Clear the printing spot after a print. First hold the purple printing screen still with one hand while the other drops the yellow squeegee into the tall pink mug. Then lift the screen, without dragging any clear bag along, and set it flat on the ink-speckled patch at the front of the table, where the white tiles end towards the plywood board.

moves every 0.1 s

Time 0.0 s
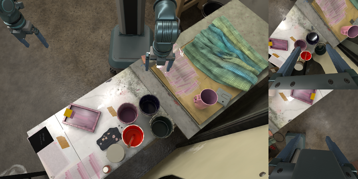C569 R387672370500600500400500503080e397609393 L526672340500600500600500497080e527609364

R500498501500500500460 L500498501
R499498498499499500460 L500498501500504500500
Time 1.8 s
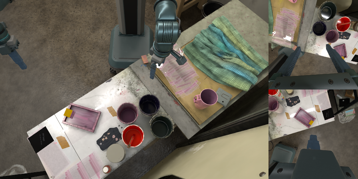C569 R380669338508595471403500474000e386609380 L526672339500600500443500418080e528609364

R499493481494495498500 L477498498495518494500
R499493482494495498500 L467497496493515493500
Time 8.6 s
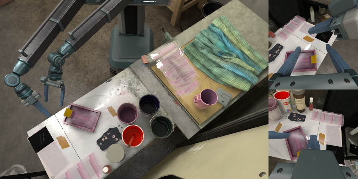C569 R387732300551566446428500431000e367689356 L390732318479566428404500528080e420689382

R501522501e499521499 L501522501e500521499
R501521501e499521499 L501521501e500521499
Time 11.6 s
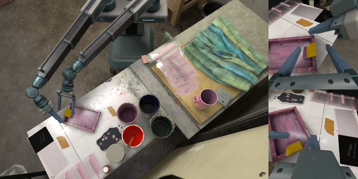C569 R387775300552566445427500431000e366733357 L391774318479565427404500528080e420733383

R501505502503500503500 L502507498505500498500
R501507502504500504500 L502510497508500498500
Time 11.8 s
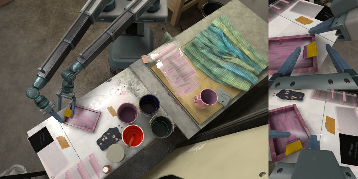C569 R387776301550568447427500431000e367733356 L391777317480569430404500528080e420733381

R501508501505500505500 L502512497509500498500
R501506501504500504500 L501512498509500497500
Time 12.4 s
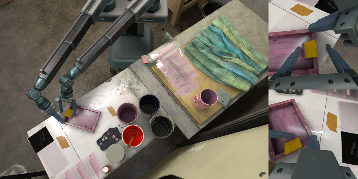C569 R387779301547573450427500431000e369733354 L391783316483580442404500528080e417733372

hold
hold
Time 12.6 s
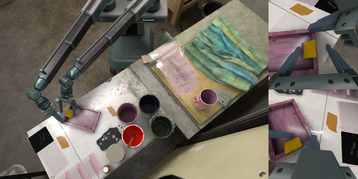C569 R387779301547573450427500431000e369733354 L391783316483580442404500528080e417733371

L501498500500500500460
L501498500500500500460
L501498500500500500460
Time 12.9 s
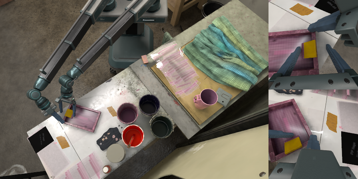C569 R387779301547573450427500431000e369733354 L391783316483580442404500528080e417733371

hold
L500499501500500500460
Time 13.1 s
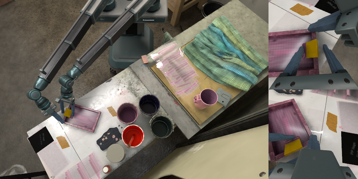C569 R387779301547573450427500431000e369733354 L391783316483580442404500528053e417733371

hold
hold
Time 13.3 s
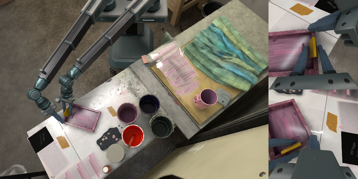C569 R387779301547573450427500431000e369733354 L391783316483580442404500528028e417733371

hold
hold
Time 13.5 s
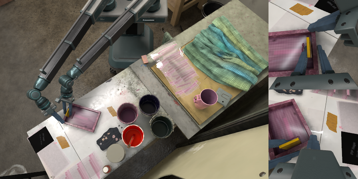C569 R387779301547573450427500431000e369733354 L391783316483580442404500528028e417733371

L501498500
hold
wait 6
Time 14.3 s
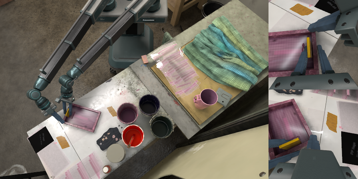C569 R387779301547573450427500431000e369733354 L391783316483580442404500528028e417733371

L501494500497500501500
L501489500494500502500
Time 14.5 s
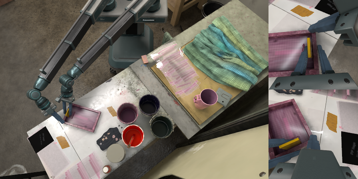C569 R387779301547573450427500431000e369733354 L391782316483578439404500528028e418733372

L502487501492500502500
L502487500492500502500
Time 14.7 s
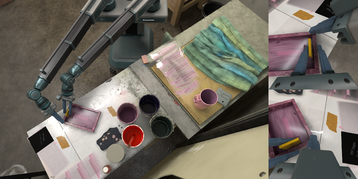C569 R387779301547573450427500431000e369733354 L392779316481573435404501528028e419733375

L504490499495500502500
L506495497498500501472
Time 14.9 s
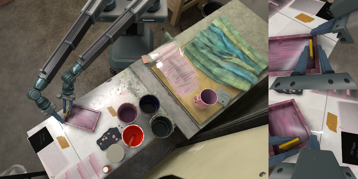C569 R387779301547573450427500431000e369733354 L393778316481571433404500528028e420733377

L505498498
L503499499
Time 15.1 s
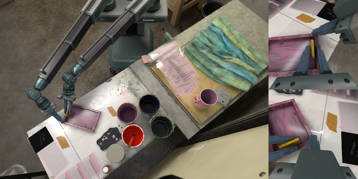C569 R387779301547573450427500431000e369733354 L393778315480571433404500528014e421733376

hold
hold
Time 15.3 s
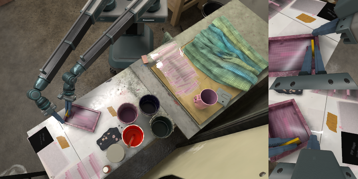C569 R387779301547573450427500431000e369733354 L394778315480571433404500528006e421733376

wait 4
L503493500497500501500
L505487501493499502500
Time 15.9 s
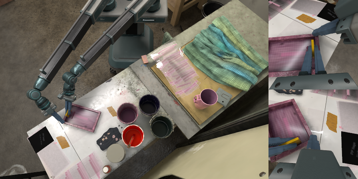C569 R387779301547573450427500431000e369733354 L394777315480570431404500528006e422733377

L511481503490498503500
L519475505487498504500
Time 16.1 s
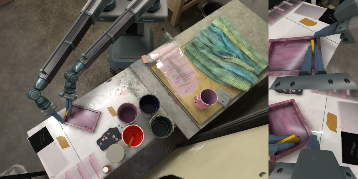C569 R387779301547573450427500431000e369733354 L395775315480566428404500527006e424733381

L531472507486497504500
L541472509486496503500
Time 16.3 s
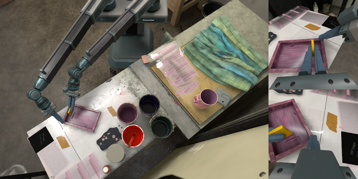C569 R387779301547573450427500431000e369733354 L402768317479555419403500525006e431733387

L547474510487495503500
L549477511489495502500
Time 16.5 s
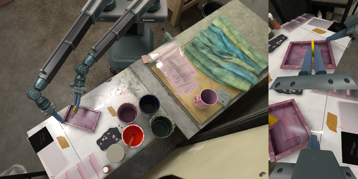C569 R387779301547573450427500431000e369733354 L410764319481549415402500522006e439733393

L549480511491495502500
L549481511491495502500
